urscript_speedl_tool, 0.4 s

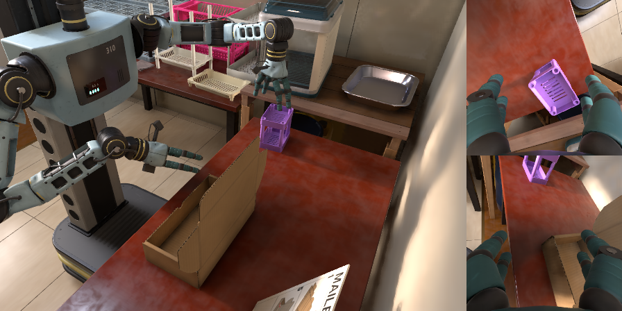R -127 622 771, 75 55 36, 62 -43 -65, 104, tips 19 -60 131, 19 60 131, -19 60 131, -19 -60 131. L 141 532 1006, -1 100 -7, -53 5 84, 112, tips 19 66 131, 19 -66 131, -19 -66 131, -19 66 131. Base. Camera 1352, 1 61 79, 100 -2 0

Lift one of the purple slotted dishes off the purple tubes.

speedl(in_tool([0.044, -0.063, 0.078, -0.11, 0.30, 0.63]), a=5) # right
rq_move(18) # right
set_thumb([0.000, 0.000, 0.000]) # right
set_index([0.000, 0.000, 0.000]) # right
set_middle([0.000, 0.000, 0.000]) # right
set_ring([0.000, 0.000, 0.000]) # right
speedl(in_tool([-0.067, 0.025, -0.004, -0.05, -0.07, -0.70]), a=5) # left
rq_move(0) # left
set_thumb([0.000, 0.000, 0.000]) # left
set_index([0.000, 0.000, 0.000]) # left
set_middle([0.000, 0.000, 0.000]) # left
set_ring([0.000, 0.000, 0.000]) # left
set_base([0.000, 0.000, 0.000])
